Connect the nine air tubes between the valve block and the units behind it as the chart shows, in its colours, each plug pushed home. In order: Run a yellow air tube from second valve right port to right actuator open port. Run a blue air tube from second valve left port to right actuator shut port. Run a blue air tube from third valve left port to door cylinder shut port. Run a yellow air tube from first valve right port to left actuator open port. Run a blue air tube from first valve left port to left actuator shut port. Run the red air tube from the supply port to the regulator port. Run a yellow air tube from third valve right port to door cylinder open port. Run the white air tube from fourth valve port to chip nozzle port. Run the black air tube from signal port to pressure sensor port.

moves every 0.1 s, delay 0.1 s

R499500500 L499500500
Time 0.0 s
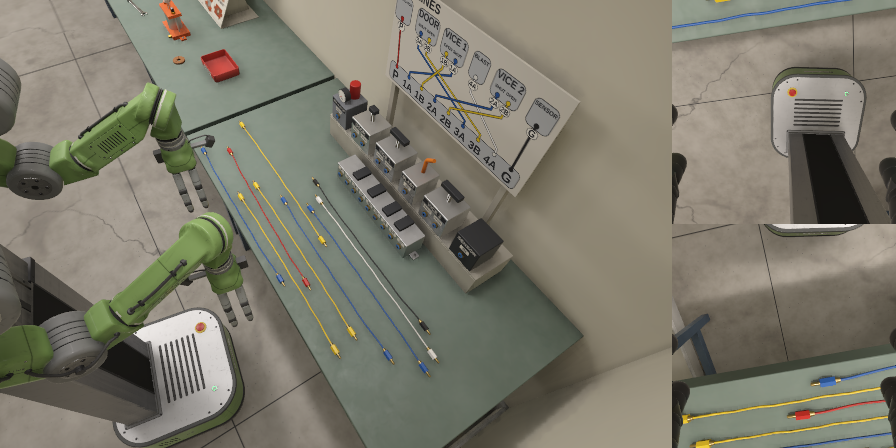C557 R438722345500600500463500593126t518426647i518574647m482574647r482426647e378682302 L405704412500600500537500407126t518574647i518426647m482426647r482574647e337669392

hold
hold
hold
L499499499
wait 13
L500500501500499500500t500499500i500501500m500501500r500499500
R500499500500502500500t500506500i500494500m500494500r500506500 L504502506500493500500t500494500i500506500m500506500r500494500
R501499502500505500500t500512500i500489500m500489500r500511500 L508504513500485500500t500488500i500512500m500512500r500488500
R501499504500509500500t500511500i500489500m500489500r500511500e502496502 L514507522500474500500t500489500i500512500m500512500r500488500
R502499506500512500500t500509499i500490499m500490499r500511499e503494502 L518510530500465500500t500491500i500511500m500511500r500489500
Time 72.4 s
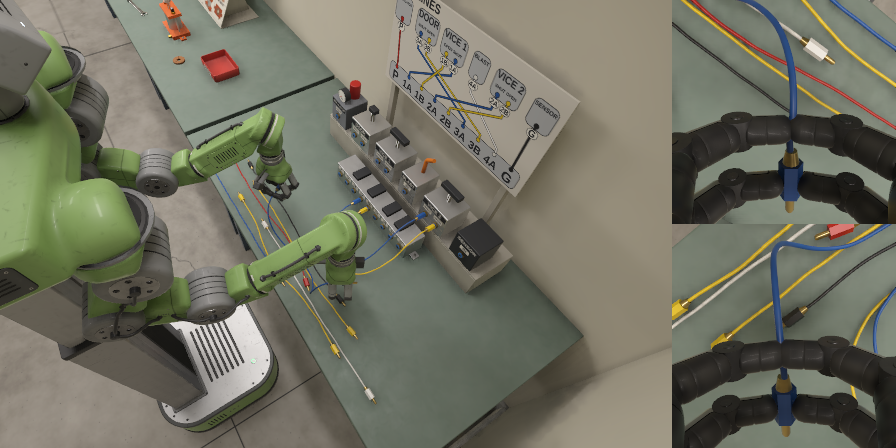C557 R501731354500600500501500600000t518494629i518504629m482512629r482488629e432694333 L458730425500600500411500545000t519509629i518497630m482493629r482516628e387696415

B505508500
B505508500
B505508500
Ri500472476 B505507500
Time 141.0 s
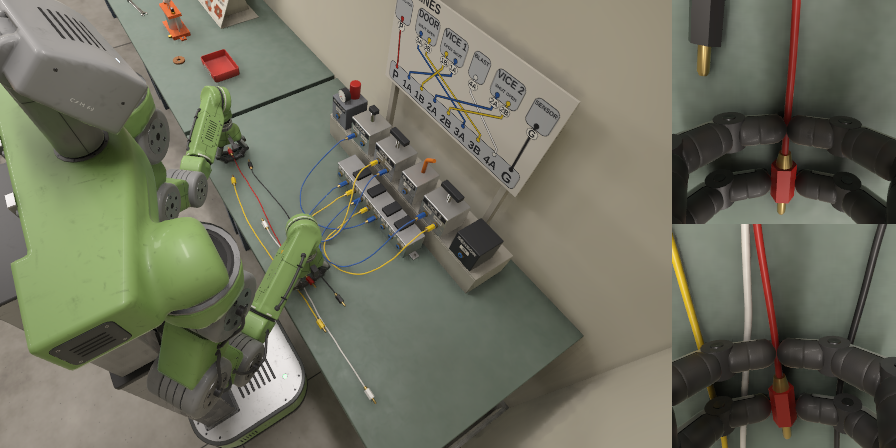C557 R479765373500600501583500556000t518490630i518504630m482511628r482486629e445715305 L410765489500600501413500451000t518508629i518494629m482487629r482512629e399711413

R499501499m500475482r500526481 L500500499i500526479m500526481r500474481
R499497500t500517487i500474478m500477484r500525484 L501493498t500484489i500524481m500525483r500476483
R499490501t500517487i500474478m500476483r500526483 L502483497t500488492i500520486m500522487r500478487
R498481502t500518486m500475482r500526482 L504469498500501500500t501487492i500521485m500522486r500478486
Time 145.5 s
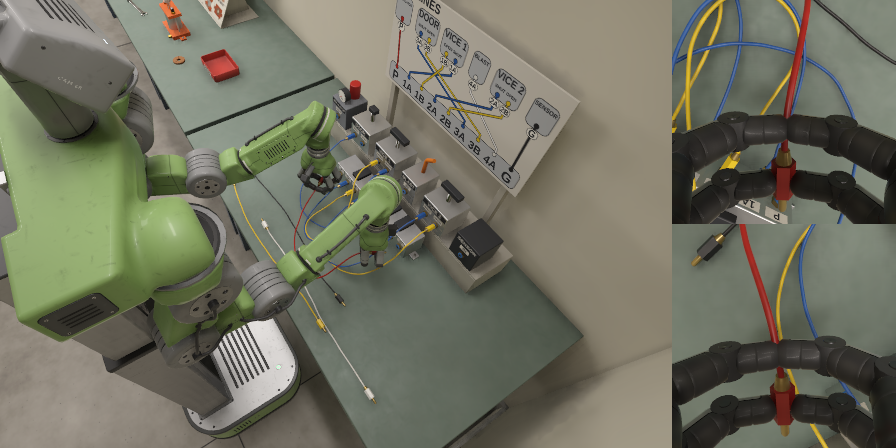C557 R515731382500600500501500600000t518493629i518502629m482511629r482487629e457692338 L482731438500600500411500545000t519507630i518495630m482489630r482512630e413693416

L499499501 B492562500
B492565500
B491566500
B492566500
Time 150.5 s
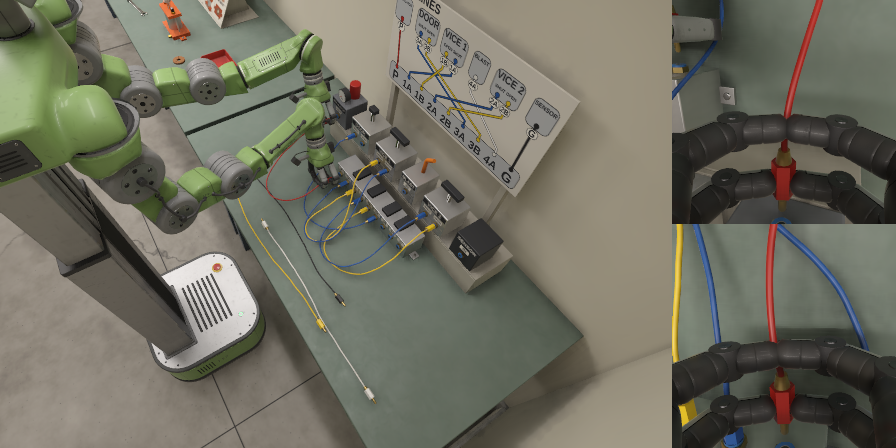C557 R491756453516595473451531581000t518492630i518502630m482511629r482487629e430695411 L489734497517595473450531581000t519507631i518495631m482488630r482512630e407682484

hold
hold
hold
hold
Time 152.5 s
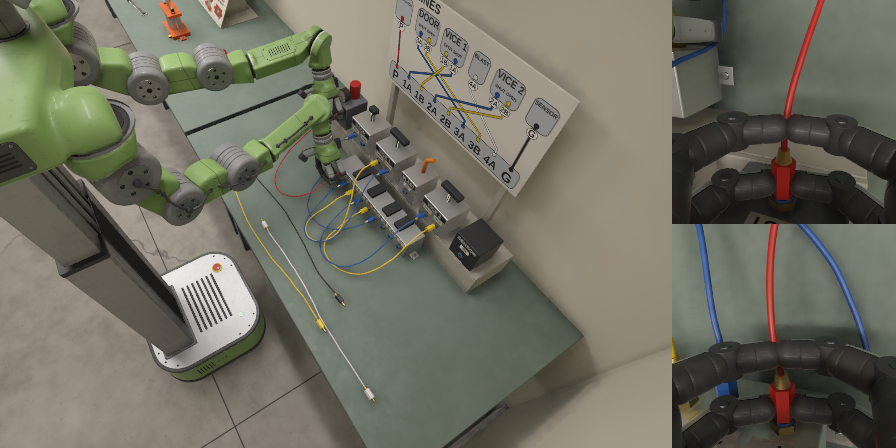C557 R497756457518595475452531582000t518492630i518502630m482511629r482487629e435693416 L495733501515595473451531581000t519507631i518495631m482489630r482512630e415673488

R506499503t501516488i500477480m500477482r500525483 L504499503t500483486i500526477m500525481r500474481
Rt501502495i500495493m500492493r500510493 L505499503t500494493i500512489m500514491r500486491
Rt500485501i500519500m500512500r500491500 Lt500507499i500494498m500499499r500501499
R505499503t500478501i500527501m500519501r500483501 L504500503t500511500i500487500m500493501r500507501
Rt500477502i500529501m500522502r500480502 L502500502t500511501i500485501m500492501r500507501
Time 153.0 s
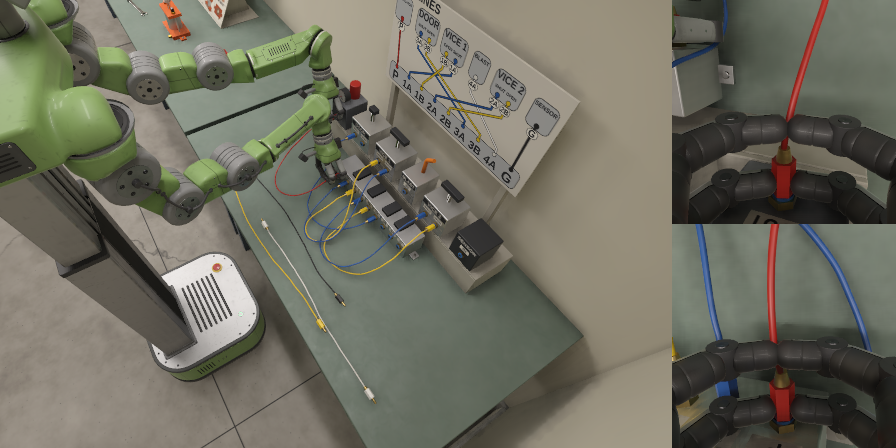C557 R499756458519595475452531582020t518480630i518515629m482519629r482481629e436692417 L496733502516595473451531581006t519513630i518491629m482487630r482513629e416672488

R498500499t500489501i500516501m500513502r500488502 Lt500507501i500489501m500492501r500507501
R496497497t500497500i500505500 L495497498t500502500i500496500m500495500r500503500
R496496497t500501500m500500501 L495496497t500499500r500501500
R497497498m500499500 L496497498i500501500m500499500
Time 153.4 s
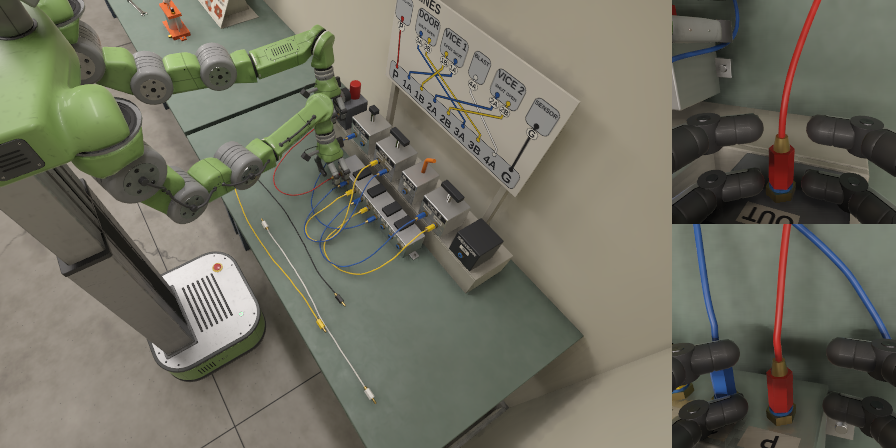C557 R499756458518595475452531582046t518469631i518531630m482531631r482469631e435693416 L496733502516595473451531581023t519520630i518480631m482479631r482519630e415673488

R498495500t500501500r500501500 L498494500m500502500
R496488502 L495487502r500499500
R492479502 L490478502
R486470498502502501500 L480475497501498501500
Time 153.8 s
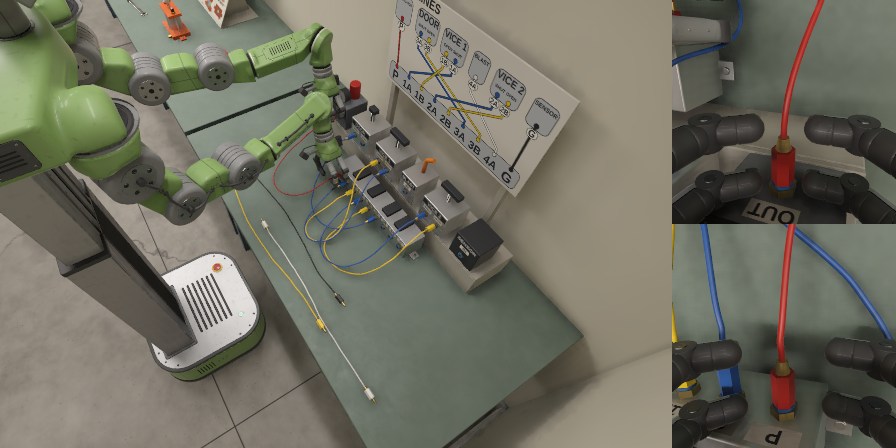C557 R497751459518595475452531582045t518470631i518530630m482530631r482470631e434691416 L495729503516595473451531581021t519518630i518481630m482481631r482519630e413673488

R480466492503504501500 L470476489502496502500m500501500
R476467481505508503500 L461485479504493504500
R475472473507510504500 L457494475505491506500
R476476467509512505500 L457500477507489508500
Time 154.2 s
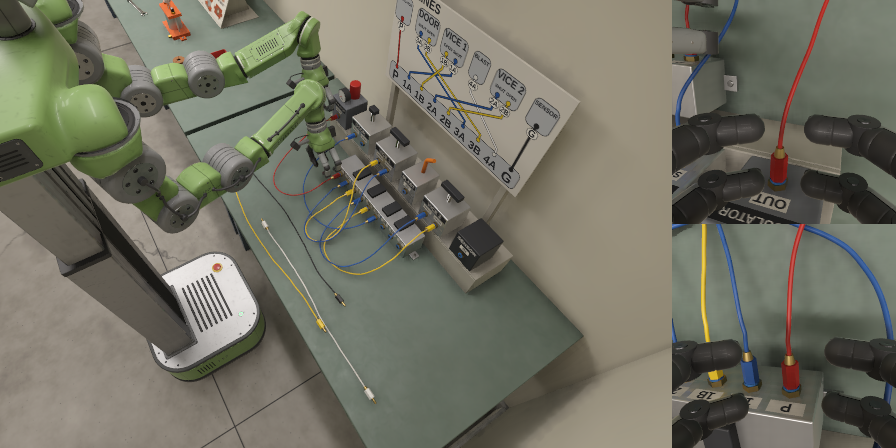C557 R489740455515597480457525587044t518470631i518530630m482530631r482470631e428690408 L483722498515597479444526579021t519518630i518481630m482481631r482518630e402681481

R478478466509513506500 L459500483508487509500
R479480467509513506500 L460498488508486509500
R481482469508513506500 L461497492507487509500
R484485471508512506500 L464497495507488509500
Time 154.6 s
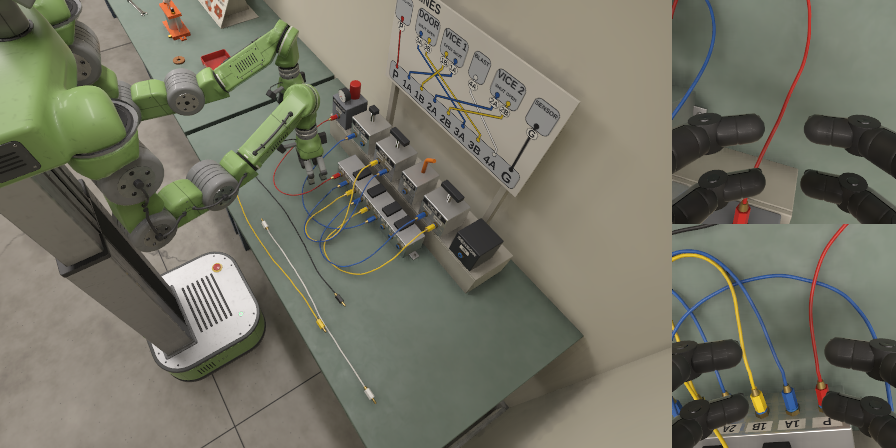C557 R479730440505600493474508596044t518470631i518530630m482530631r482470631e421690395 L464721492507600493427510568021t519518630i518481630m482481631r482518630e390684473

R488488475507511505500 L469498496507489508500
R492494485504507503500 L480499497504493505500
R497498494
L498500500500499502500
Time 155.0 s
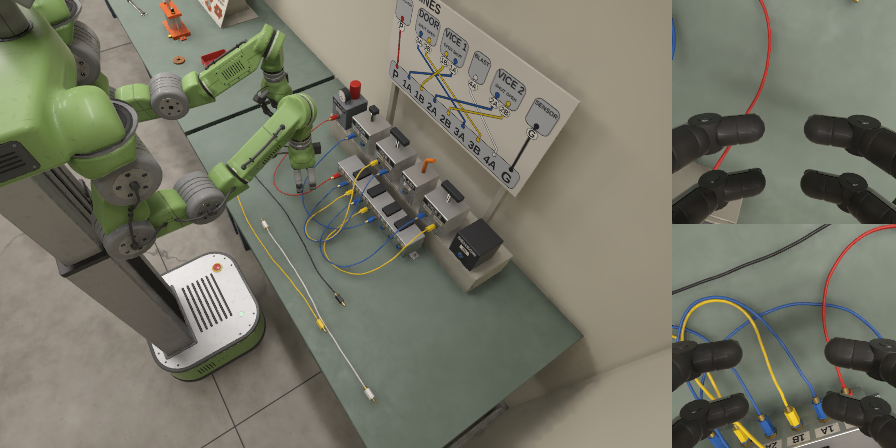C557 R476727434501600500484500599044t518470631i518530630m482530631r482470631e418690390 L455720491501600500420501560021t519518630i518481630m482481631r482518630e385683470

Re502500501 Le500490499
hold
R498499499
hold
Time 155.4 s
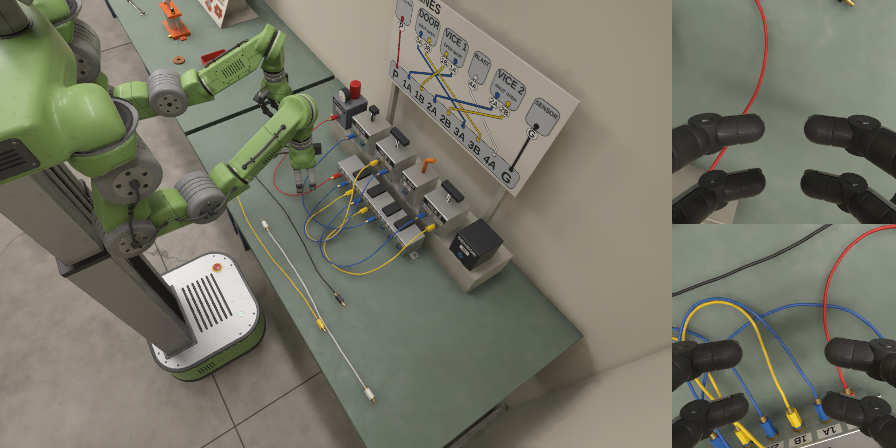C557 R476727434500600500484500599044t518470631i518530630m482530631r482470631e418690390 L455721492500600500420500559021t519518630i518481630m482481631r482518630e385681470

L499499499
hold
hold
R498499500
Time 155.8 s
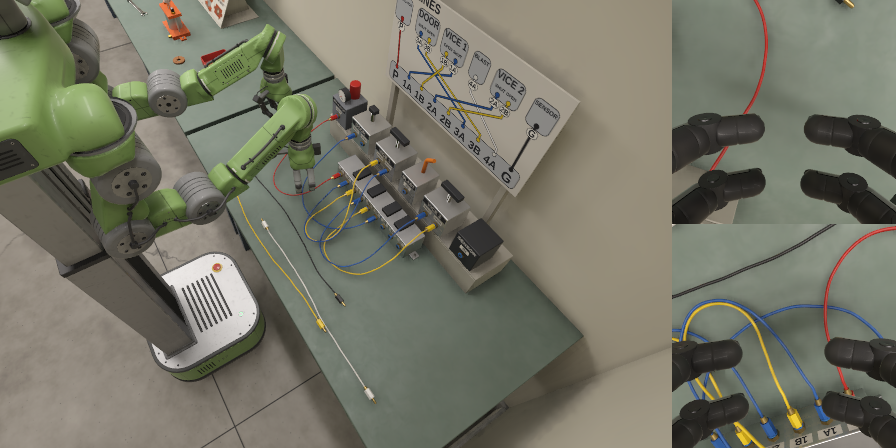C557 R476727434500600500484500599044t518470631i518530630m482530631r482470631e418690390 L455721492500600500420500559021t519518630i518481630m482481631r482518630e385681470

hold
hold
hold
hold
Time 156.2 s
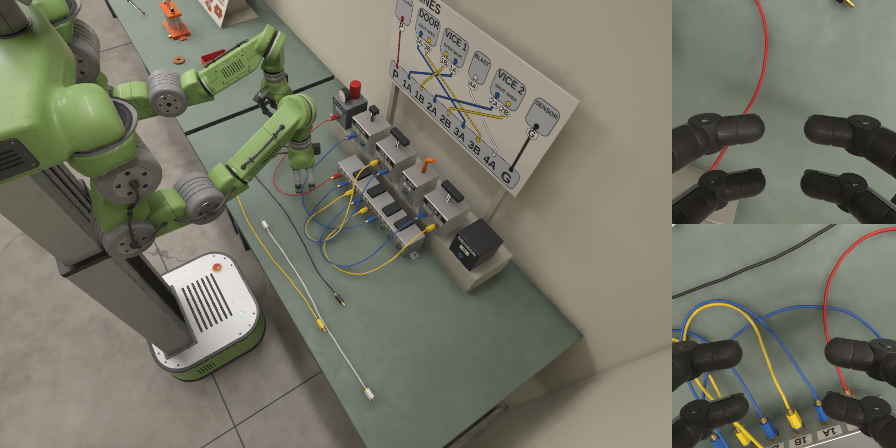C557 R476727434501600500484500599044t518470631i518530630m482530631r482470631e418690390 L455721492500600500420500559021t519518630i518481630m482481631r482518630e385681470

R502504487500505500500t500507500i500495501m500494500r500506500 L494504494500496500500
R505508473500510500500t500512500i500489501m500488500r500511500 L488509489500492500500
R509511460500515500500t500503499i500496499m500496498r500504498 L482514483500488500500
R513512453500519500500t500507496i500487494m500487494r500513494 L479516479500485500500
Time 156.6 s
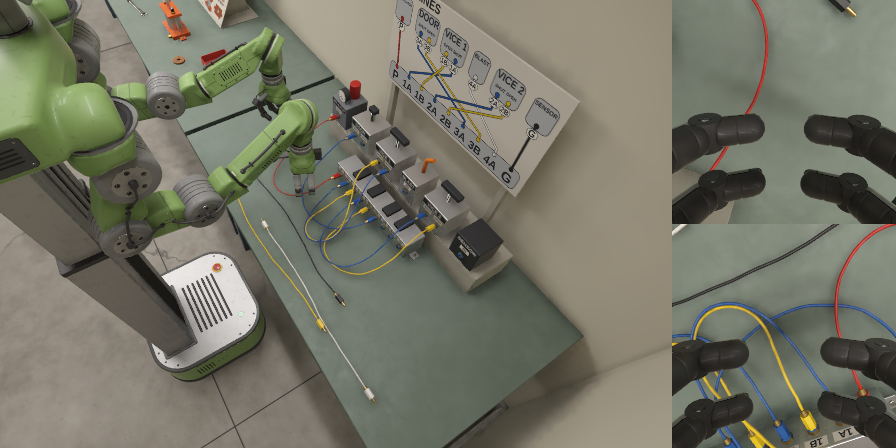C557 R477729427500600500493500600030t518478631i518524631m482523631r482477631e416693386 L452723489500600500415500553021t519518630i518481630m482481631r482518630e380684468

R514515448500520500500t500499500i500496500m500497500r500504500 L477518477500484500500
R514515447500520500500t500500501i500497501m500497502 L477519477500483500500
R513515446499520500500t500500502e497510486 L477520477500483500500
R512515445499520500500t500502499i500495498m500495498r500505498e496506487 L477520477500483500500
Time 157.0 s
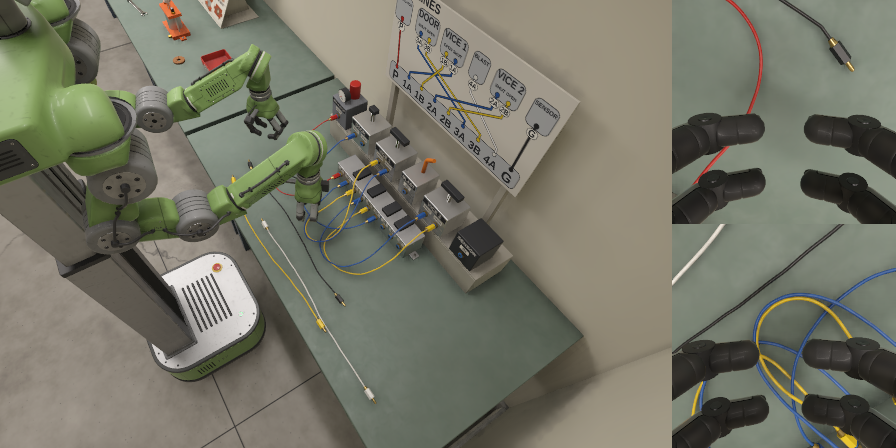C557 R483735406500600501521499598024t518478630i518519630m482519630r482482630e414698379 L443731480501600500405501532021t519518630i518481630m482481631r482518630e370694463

R509515445499520500500t500511495i500484492m500484492r500516492e495505488 L477520477499483501500e476516491
R507513444499520499500t500502499i500498499m500498499r500502499e496503489 L477519477499483501500e475511492
R505514444499520499500t500499502i500505503m500505503r500494503e497500494 L476519477500483500500e474510492
R503515444499520499500e497498494 L476520477500483500500e474512493
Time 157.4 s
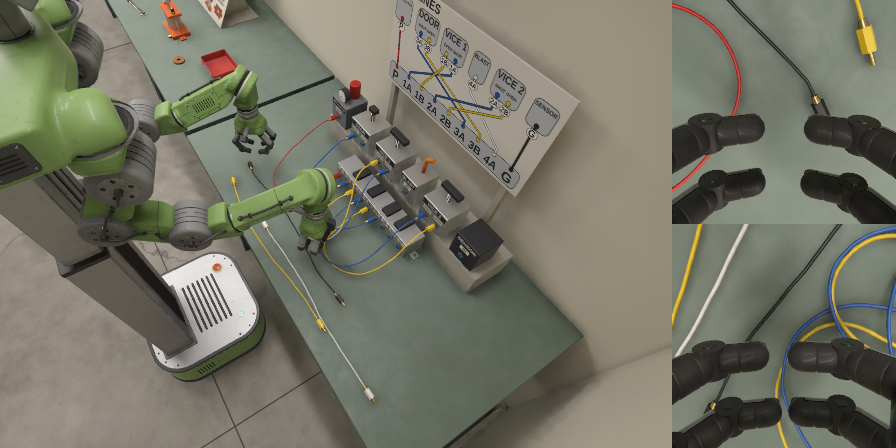C557 R487742380500600501551500586014t518483629i518513628m482513628r482487628e412699375 L433740469501600500400501505021t519518630i518481630m482481631r482518630e359700460

R501514444499520499500 L476520477499483500500
R500515444499520500500 L477520477499483500500
R499515445499520500500 L477519477500483501500
R498514448499519500500 L478518478500484501500
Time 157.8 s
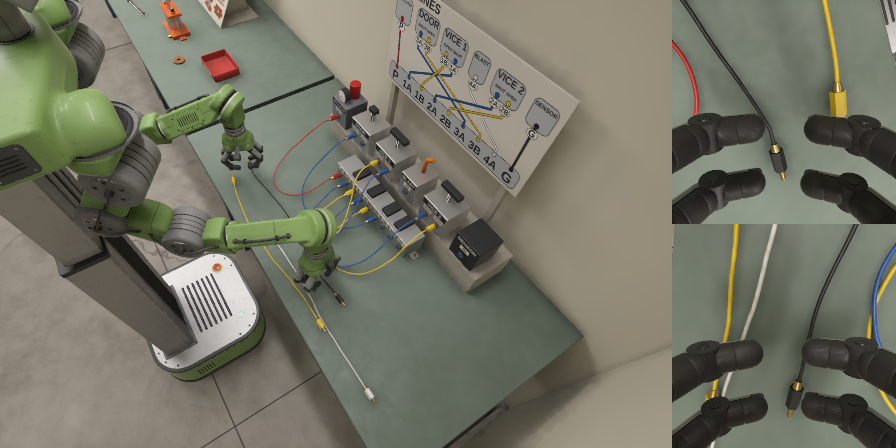C557 R487748360500600501571500571021t518481631i518518630m482518631r482482631e413701371 L424747461501600500401501484021t519518630i518481630m482481631r482518630e349706458

R498512455499517499500 L482515482499486500500
R499509465499513499500 L485512487499489500500
R500504480499508499500 L491507493
R500501493499503500500 L496503497500498500500
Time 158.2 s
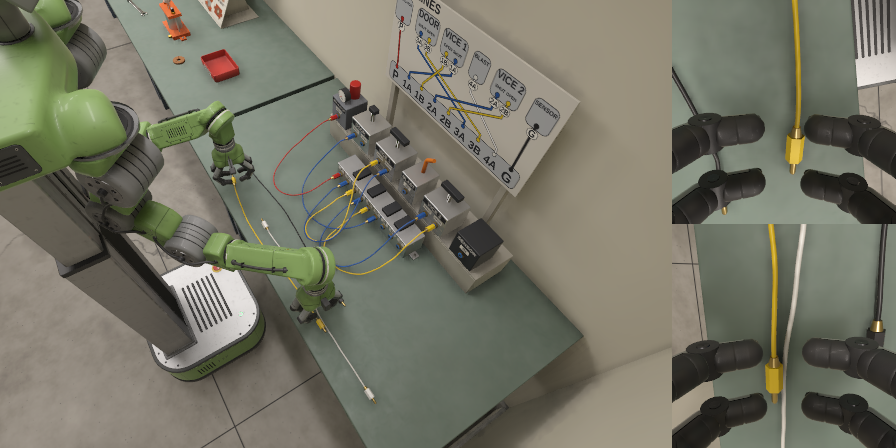C557 R486753343500600501585499553021t518481631i518518631m482518631r482481631e415703368 L417753454500600500406500466021t519518630i518481630m482481631r482518630e343710458

L499500500
hold
hold
hold
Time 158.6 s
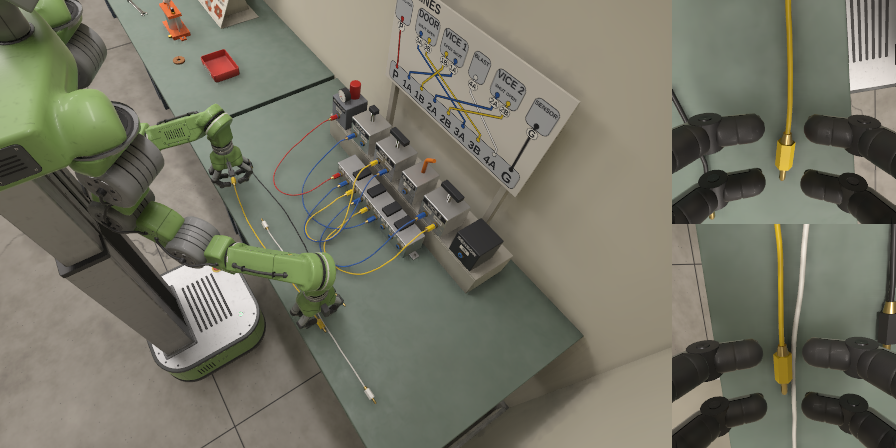C557 R487753343500600500585500553021t518481631i518518631m482518631r482481631e415703368 L417753454500600500406500466021t519518630i518481630m482481631r482518630e343710458

L499499500
hold
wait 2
R497509498500499500500
R495519496
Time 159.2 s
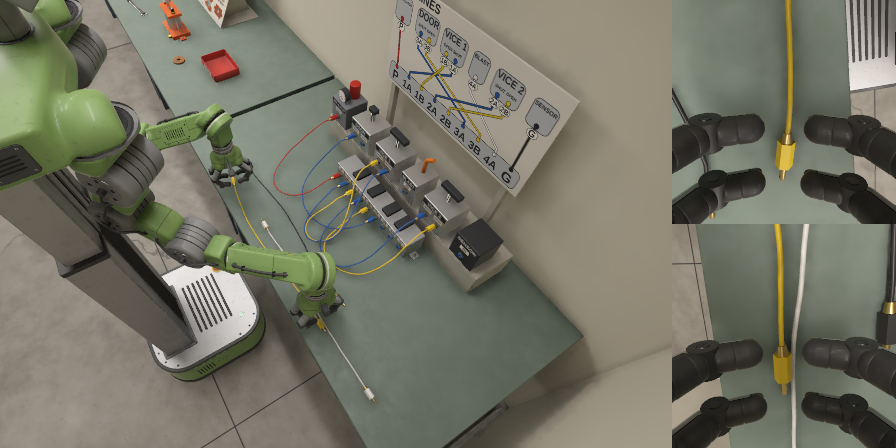C557 R486755342500600500584500554021t518481631i518518631m482518631r482481631e415704368 L417753454500600500406500466021t519518630i518481630m482481631r482518630e343710458

R496524496500499500500
R497520497 L498501501
R495514497 L496511504500503500500
R492508496 L493522507499506500500
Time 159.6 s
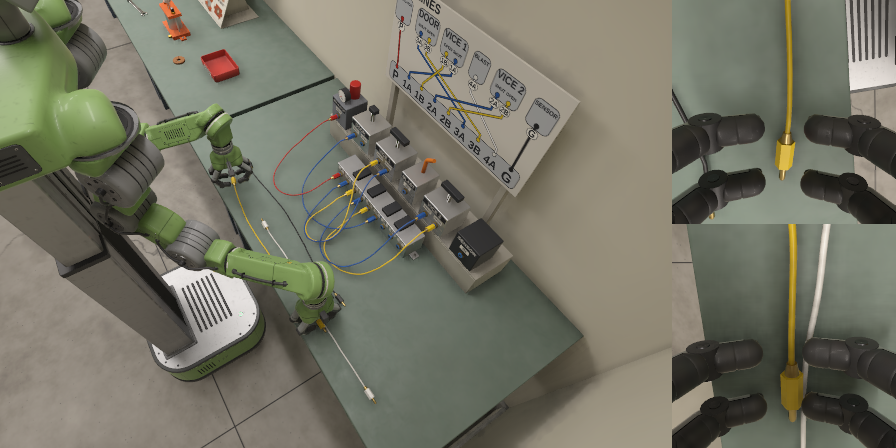C557 R485763340500600500584500554021t518481631i518518631m482518631r482481631e413707368 L417756455500600500405500468021t519518630i518481630m482481631r482518630e342711458

R491505495 L494528506499506500500
R491504496 L496526504
R494504497 L498517502
R497504499 L499509500
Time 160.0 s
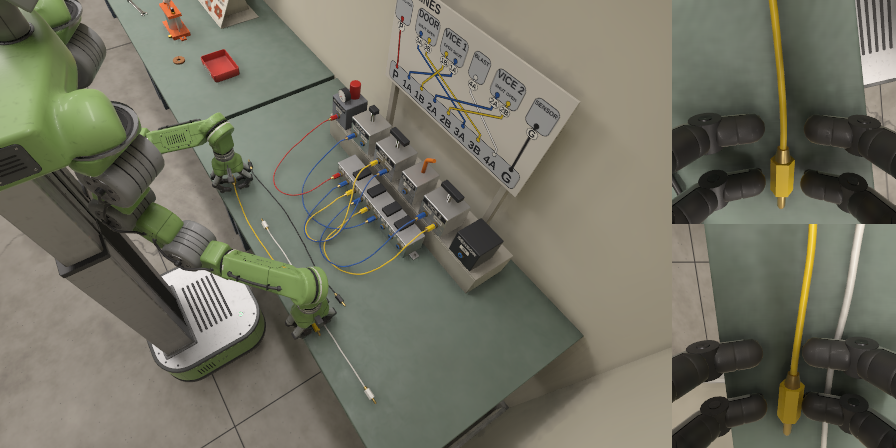C557 R482765339500600500584500554021t518481631i518518631m482518631r482481631e411708368 L416765457500600499404500472021t519518630i518482630m482482630r482518630e340715458

hold
hold
R499502500t500504500i500497500m500497500r500503500 Lt500498501i500502501m500502501r500498501
Rt500506500i500495500m500495500r500505500 Lt500496501i500504501m500504501r500496501
hold
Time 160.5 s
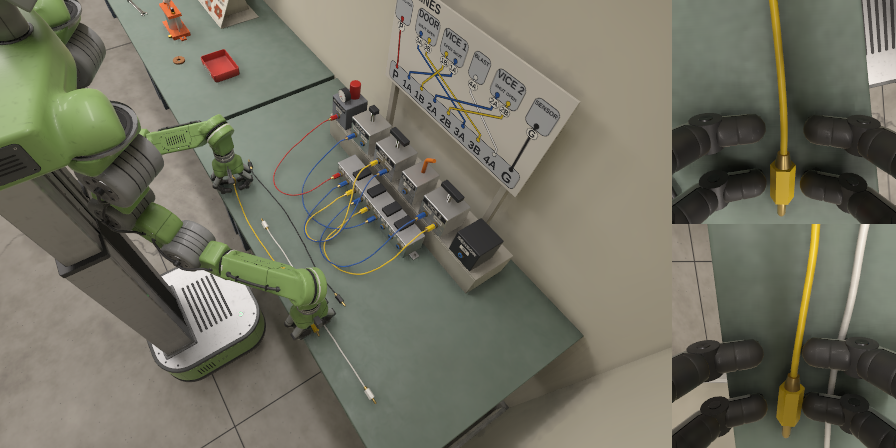C557 R482765339500600500584500554018t518483630i518517630m482518631r482483631e411708368 L416765456500600499404500472018t519517630i518482630m482483630r482517630e340715458

Rt500503500i500495500m500495500r500505500 Lt500497500i500505500m500504500r500496500
Rt500502500i500495500m500495500r500505500 Lt500497500i500505500m500505500r500496500
Rt500502500i500495500m500501500r500499500 Li500505500m500500501r500500501
Rt500503500i500495500m500501500r500499500 Lt500497500i500505500
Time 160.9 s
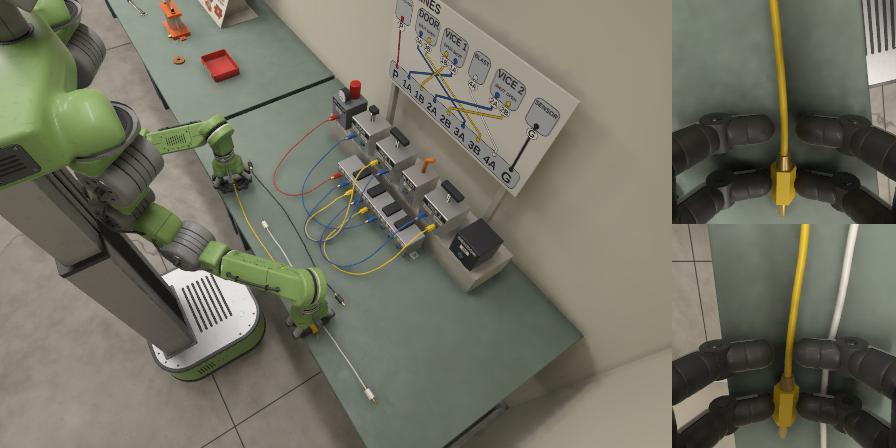C557 R482765339500600500584500554007t518488630i518511631m482514631r482487631e411708368 L416765456500600500404500472007t519512630i518489630m482486630r482514630e340715458

Rt500504500i500495500 Lt500497500i500505500m500499500
Ri500495500 Lt500497500i500505500
Rt500504500i500495500 Lt500497501i500505501
Ri500495500 Lt500497500i500505500
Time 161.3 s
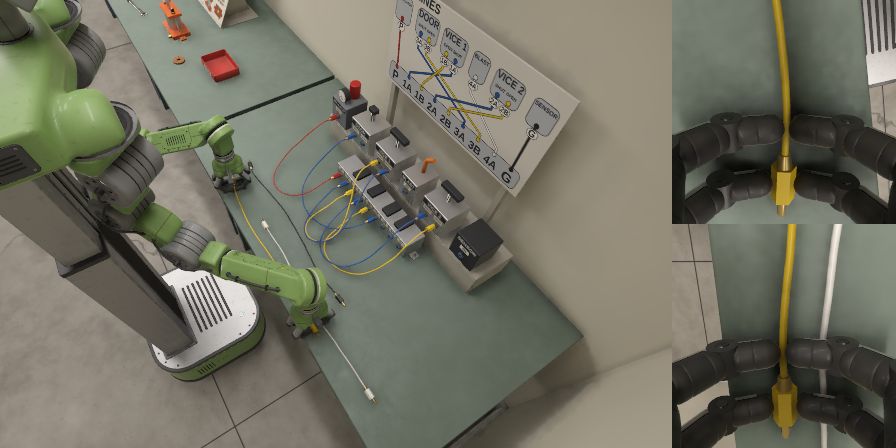C557 R482765339500600500584500554001t518491631i518508631m482515630r482485631e411708368 L416765456500600500404500472001t519510630i518493630m482485630r482514630e340715458

Rt500504500i500499500 Lt500496500i500505500
Rt500502498i500494497m500495498r500506498 Lt500498498i500505497m500505498r500495498
Rt500510492i500483488m500483491r500517490 Lt500490493i500516489m500516491r500484491
Rt500516486i500473478m500474481r500526481 Lt500484487i500525479m500526482r500474482
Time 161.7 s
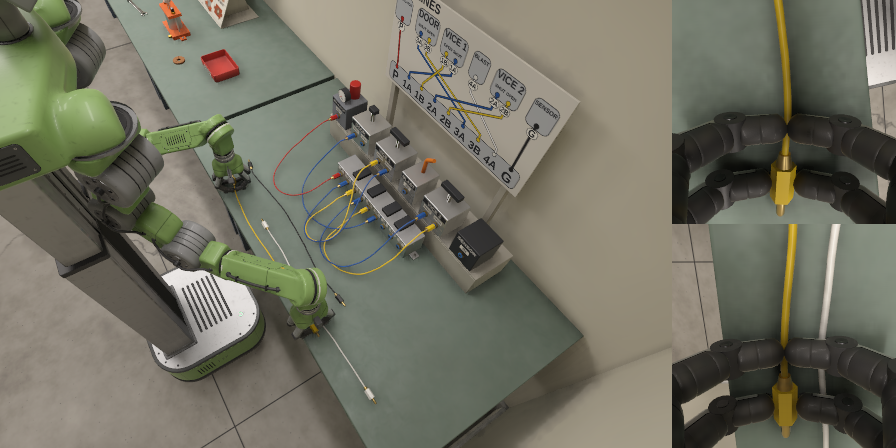C557 R482765339500600500584500554000t518493630i518507630m482513630r482488630e411708368 L416765456500600499404500472000t519508630i518494630m482487629r482513629e340715458

Rt500518485i500472476m500473479r500527478 Lt500482486i500527477m500527480r500473480
R498501501t500515489i500476481m500476484r500525483 L499501500
R498493501i500478483r500524484 L499496500t499484488i500524480m500526482
R499483503t500515489i500477482m500476484 L500490499
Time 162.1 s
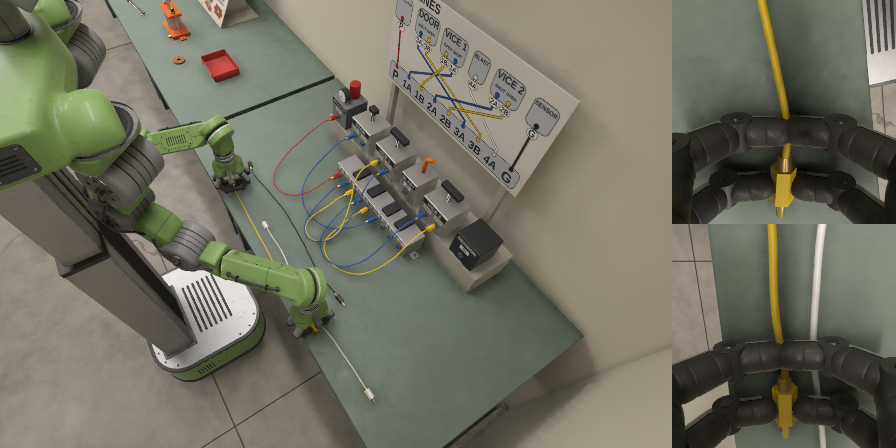C557 R482763339500600500584500554000t519495629i518504629m482512629r482489629e411708368 L416764456500600500404500472000t519506628i518497628m482488628r482511628e340715458

R502468505500499500500i500476481m500475482r500525482e505495499 L500481497t499485489m500525483r500475482e503490500
R504459509500497500500t500516488i500475480m500474482 L501473497500501500500t500484488i500525479m500526481r500474481
R506458522500493500500t500517487i500474479m500473481r500526481 L503467501500503500500
R505465537501489500500 L505465506500505500500
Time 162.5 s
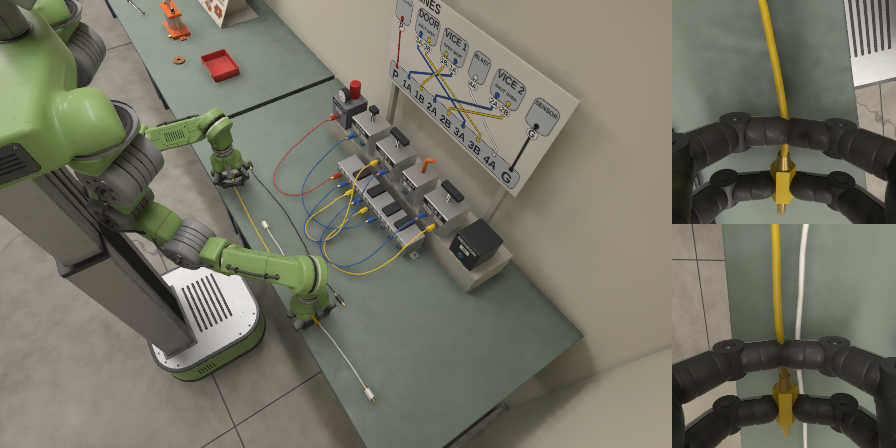C557 R483750343500600500582500558000t519495629i518504629m482512629r482489629e412704368 L417755456500600500403500474000t518506628i518497629m482488629r482511629e342710458

R505475548500485500500r500527480 L507467515500509500500
R503484554500483501500m500473480 L508473523500512501500
R501489556500482501500 L509479527500514501500
R499490556501482500500i500474478 L509485528500515500500
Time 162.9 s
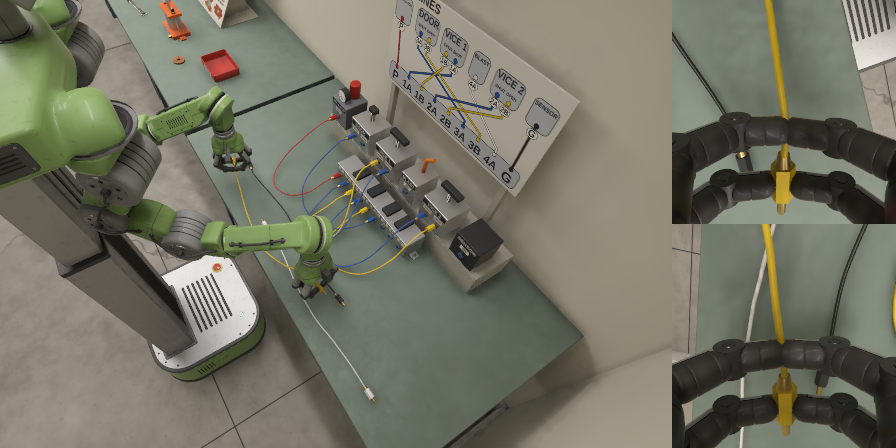C557 R485741367500600499564501577000t519495629i518504629m482512629r482489629e412701372 L421743465500600499400499492000t518506629i518497629m482488629r482511629e347703458

R497490556501482500500 L509488529501515499500
R494490556501483500500 L509488529501515500500
R491490555501483500500 L509488529501515500500
R488490554501482500500 L508488529501515500500
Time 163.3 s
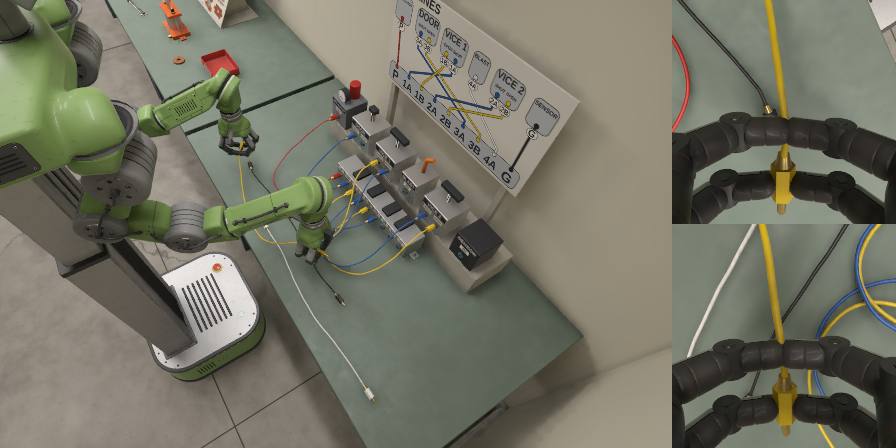C557 R483738390501600499543501590000t519495629i518504629m482512629r482489629e411699376 L425738477500600499401500513000t518506629i518497629m482488629r482511629e353698460

R487489554501482500500e500491509 L508488529501515499500e516496507
R485489554501482501500e501489510 L509488528500514499500e510502505
R483489553501481501500e502490511 L509488528500514500500e510502505
R483489552501481500500 L508489528500514500500
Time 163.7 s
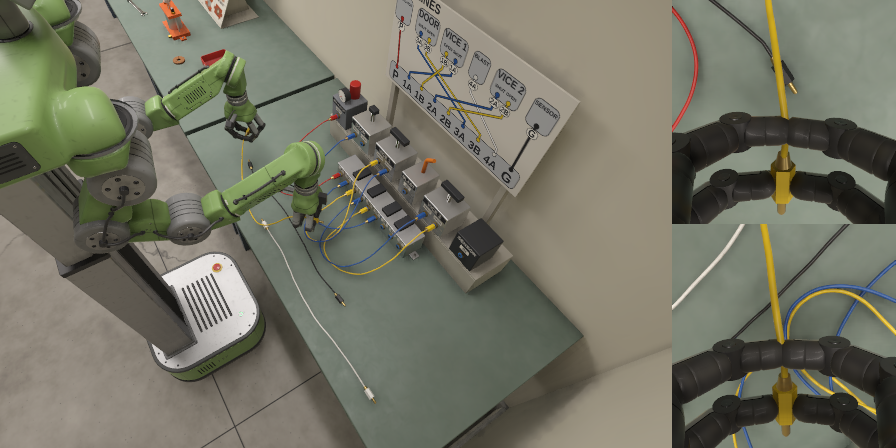C557 R479734409500600499522501598000t519495629i518504629m482512629r482489629e412695380 L429734487500600499405501531000t518506629i518497629m482488629r482511629e360696463

R485490547501483500500 L508490525501513500500
R488491540501485500500 L506491520501511500500
R493494524501491500500 L503494511
L500497503500502500500
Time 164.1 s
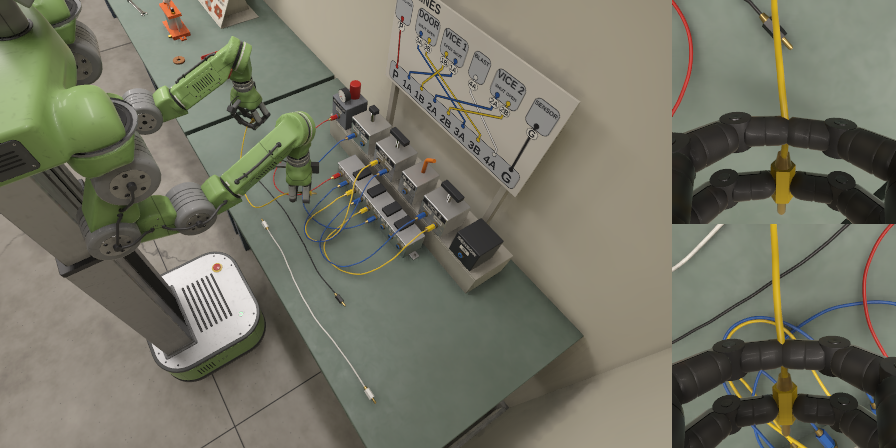C557 R474730426501600499501501600000t519495629i518504629m482512629r482489629e413692385 L432731496500600500411500545000t518506629i518497629m482488629r482511629e365692466

hold
L499499499
hold
hold
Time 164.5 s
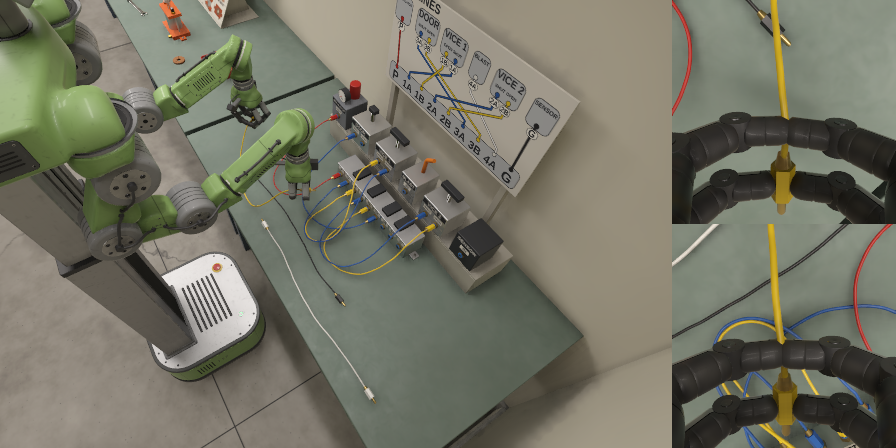C557 R474730425500600500501500600000t519495629i518504629m482512629r482489629e413693385 L432731496500600500411500545000t518506629i518497629m482488629r482511629e365692466

hold
hold
B500499500
B500497500
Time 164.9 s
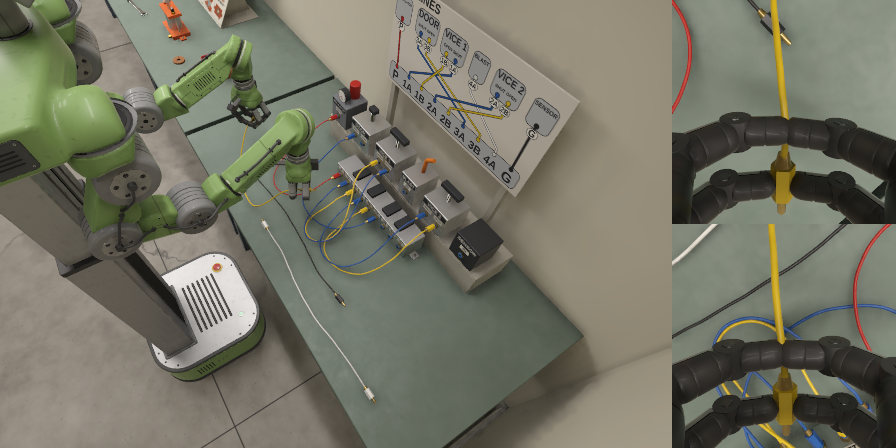C557 R474730425500600500501500600000t519495629i518504629m482512629r482488629e414693385 L432731496500600500411500545000t518506629i518497629m482488629r482511629e365692466

B500495500
B501494500
B501493500
B501492500
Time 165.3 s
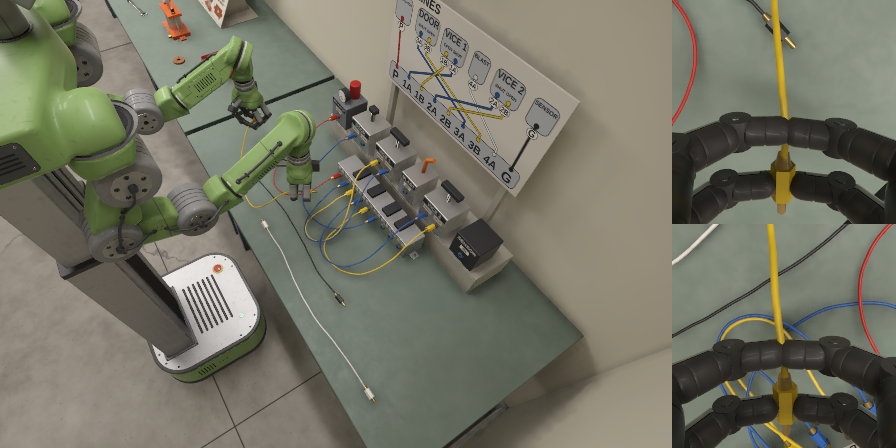C557 R476730424501600500501500600000t519495629i518504629m482512629r482488629e415693383 L433731494500600500411500545000t518506629i518497629m482488629r482511629e366692464

B501490500
B501490500
B501489500
B501489500
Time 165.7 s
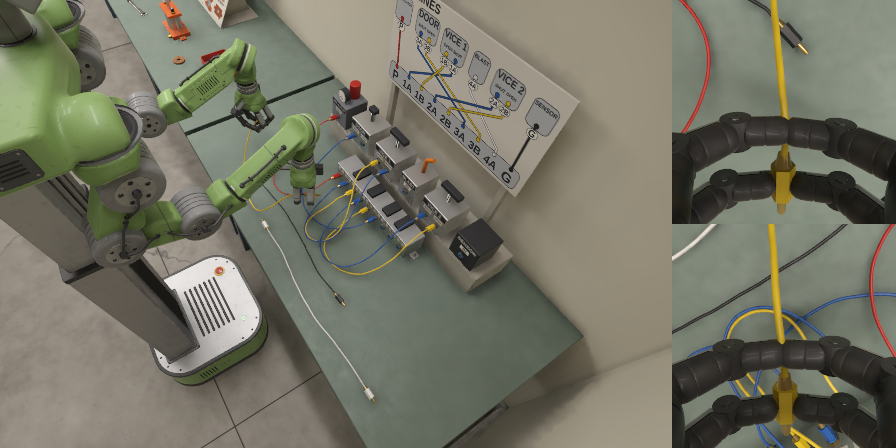C557 R478730420500600500502500600000t519495629i518504629m482512630r482488629e417693379 L436731491500600500411500545000t518506629i518497629m482488629r482511629e369692461

B501489500
B501490500
B501491500
B501491500
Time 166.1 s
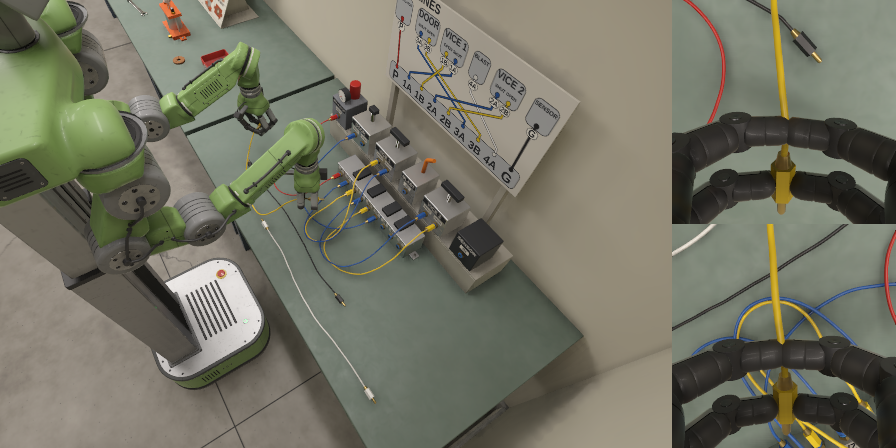C557 R481731417500600500501500600000t519495629i518504629m482512630r482488629e420693376 L438731487500600500411500545000t518506629i518497629m482488629r482511629e371692458

B501492500
B500493500
B500495500
hold
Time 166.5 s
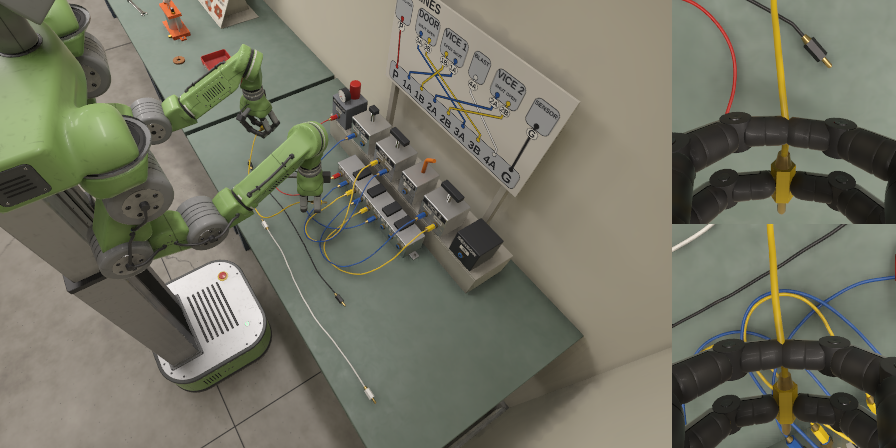C557 R483731414500600500501500600000t519495629i518504629m482512630r482488629e422693374 L440731484500600500411500545000t518506629i518497629m482488629r482511629e373692455

B501498500
B501495500
B501484500
R500500499 B502470500
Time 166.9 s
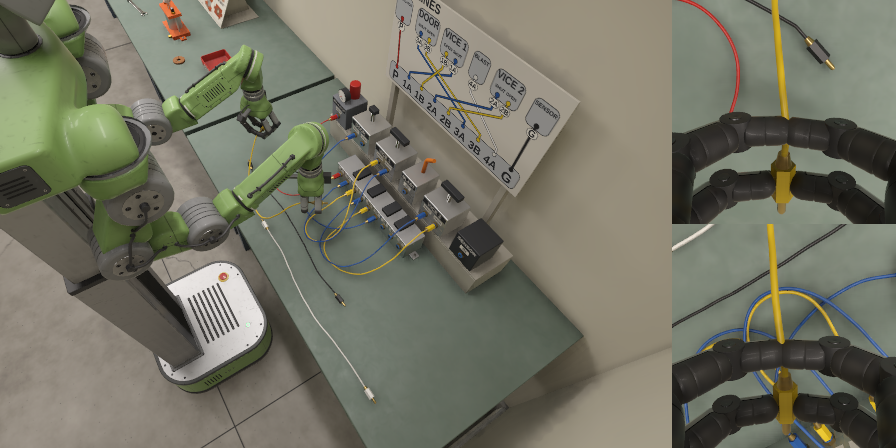C557 R483730414501600499502501600000t519495629i518504629m482512630r482488629e423693372 L441731484500600499411501545000t518506629i518497629m482488629r482512629e375692453

B504456500
B505447500
B506443500
B506444500
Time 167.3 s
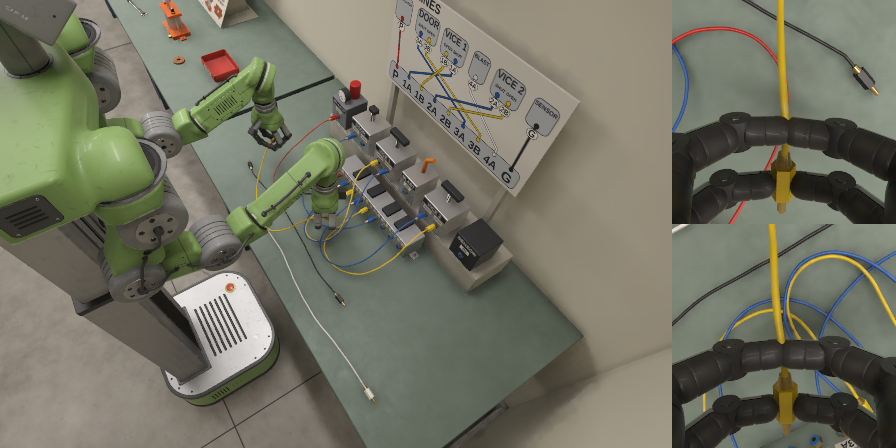C557 R498731393500600500502500600000t519495629i518504629m482512630r482488629e435693355 L456730463500600500411500545000t518506629i518497629m482488629r482512629e387692437

B505450500
B503459500
B502473500
B501487500
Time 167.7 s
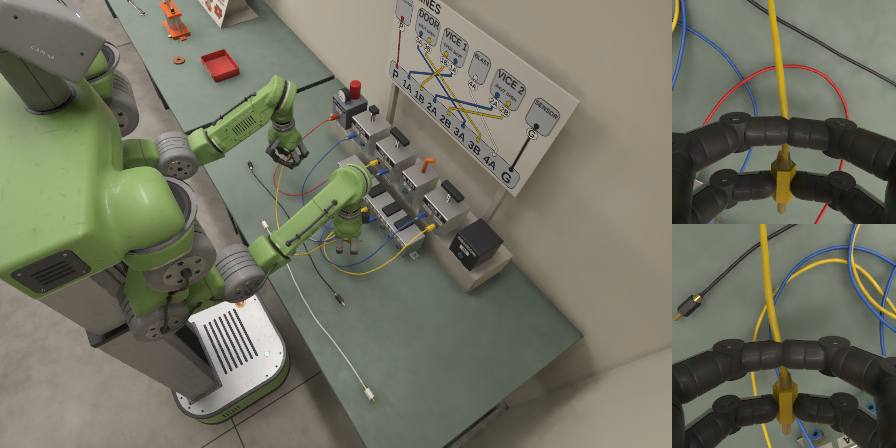C557 R507731382500600500501500600000t519495629i518504629m482512630r482488629e445693342 L464731452500600500411500545000t518506629i518497629m482488629r482512629e397692423

hold
hold
hold
hold
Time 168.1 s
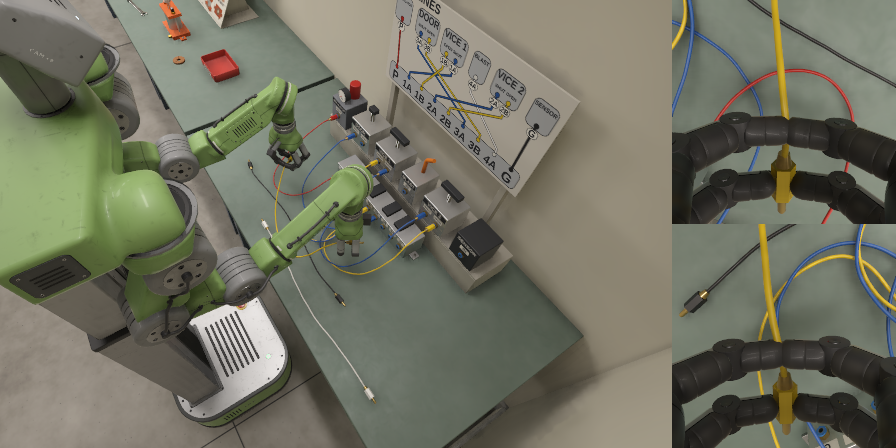C557 R506730383501600499501501600000t519495629i518504629m482512630r482488629e446693341 L464731453500600499411500545000t518506629i518497629m482488629r482512629e397692423

hold
Lr500473480
hold
hold
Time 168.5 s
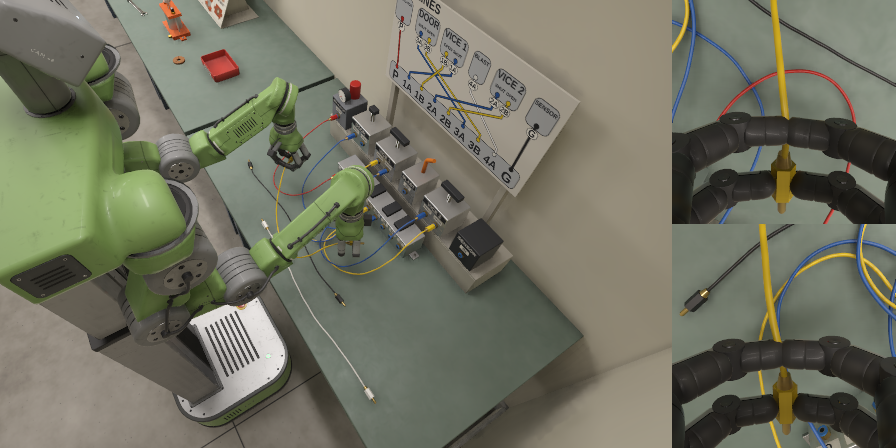C557 R507731382500600500501500600000t519495629i518504629m482512630r482488629e446693341 L464731452500600500411500545000t518506629i518497629m482488629r482512629e397692422

hold
hold
hold
hold
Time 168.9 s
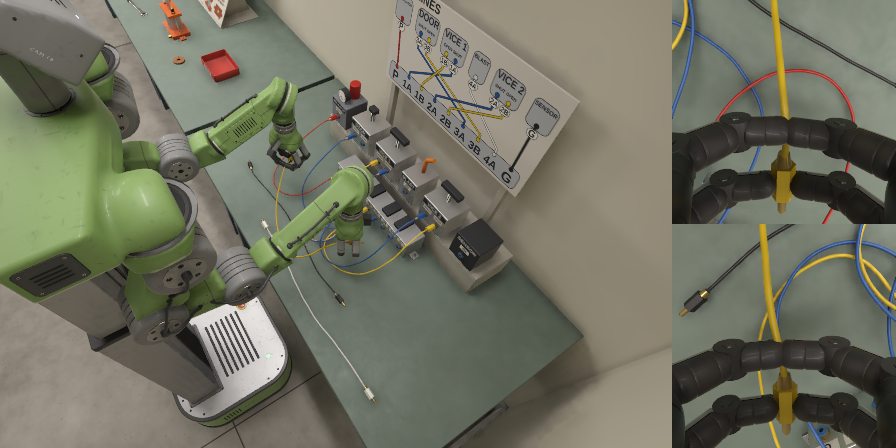C557 R507730382500600500501500600000t519495629i518504629m482512630r482488629e446693341 L464731452500600500411500545000t518506629i518497629m482488629r482512629e397692423

R500504505502496501500 L509500501502504502500
R500510513504492501500 L520501504503508503500m500527481
R502516520507488502500 L532502507504512505500
R504520522508486502500 L538503509505514506500
